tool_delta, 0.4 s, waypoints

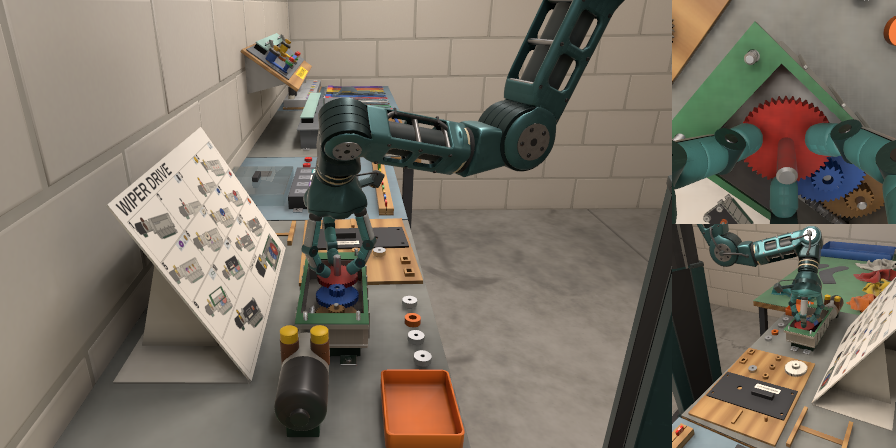R -5 382 737, 1 100 0, 22 0 -98, 32, tips 0 -24 152, 21 12 153, -21 12 153. Base. Camera 1329, -1 39 92, 100 2 0

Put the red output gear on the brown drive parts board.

R500500503500500500501t500500500i500500500m500500500 B500500500
